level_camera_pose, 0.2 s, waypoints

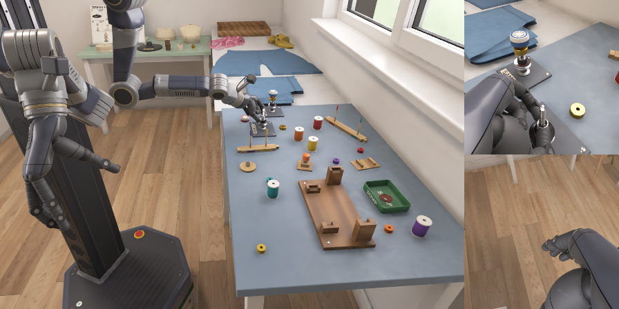R -238 336 373, 56 83 -3, -51 32 -80, 96, tips 15 -12 123, 21 106 124, 4 106 125, -13 107 122, -28 104 102. L 113 546 1016, 56 81 -18, -30 0 -95, 3, tips 17 -34 106, 19 -58 108, 6 -45 63, -10 -43 56, -22 -41 51. Base. Camera 591, -1 57 82, 100 1 0
R440584343556583497449532420096t500500500i500500500m500500500r500500500l500500500 L528637504556581482470500405003t500500500i500500500m500500500r500500500l500500500 B500500500

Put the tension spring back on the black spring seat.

L528637504556581482470500405000t500498499i500503499l500500501
